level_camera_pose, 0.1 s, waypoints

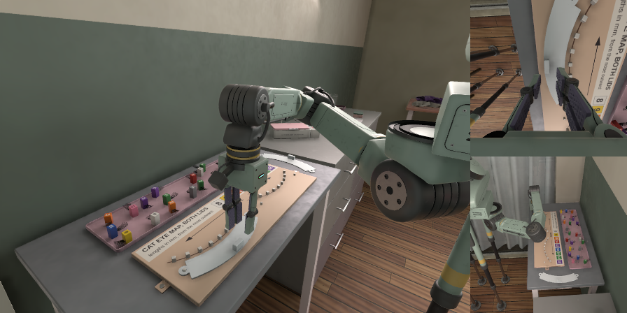R 16 330 441, 0 100 0, -78 0 62, 28. Base. Camera 391, 0 38 92, 100 -1 0
R504583360500600500422500562028 B500500500

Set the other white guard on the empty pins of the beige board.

R515581384500600500445500583028
